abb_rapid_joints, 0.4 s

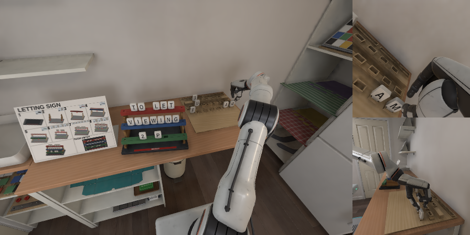R joints 41 51 51 24 44 -76, 774 -498 97, 17 -20 -96, 98 0 18, 6, tips 21 47 176, 22 86 178, 9 62 105, -14 57 94, -30 56 85. Torso joints 463. Base. Camera 24 135 678, 73 -18 -66, -23 -97 0
MoveAbsJ [41.0,51.5,51.2,24.2,44.2,-76.4], vmax, fine, tool0;
g_MoveTo 5.7;
Set_thumb [21.3,47.1,176.3];
Set_index [22.4,86.4,178.1];
Set_middle [8.7,61.8,105.4];
Set_ring [-14.1,57.1,93.7];
Set_little [-30.2,55.5,84.8];
Set_torso [463.4];
Set_base [0.0,0.0,0.0];

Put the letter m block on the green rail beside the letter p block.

MoveAbsJ [40.9,51.1,51.9,24.3,43.8,-76.3], vmax, fine, tool0;
g_MoveTo 5.9;
Set_thumb [21.3,47.7,176.3];
Set_index [22.2,86.2,178.0];
Set_middle [8.7,61.8,104.8];
Set_ring [-14.2,57.1,93.8];
Set_little [-30.4,55.4,84.9];
Set_base [0.1,-0.1,0.0];
